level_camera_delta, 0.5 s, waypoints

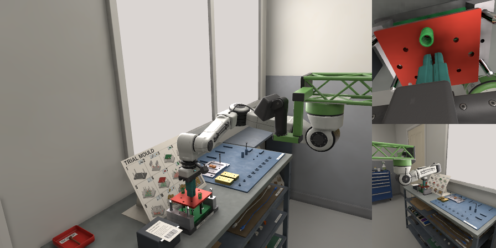R -15 601 1096, 0 100 0, 61 0 79, 5. Base. Camera 717, -2 26 96, 100 6 0

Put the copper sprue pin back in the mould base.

R500512500500500500496
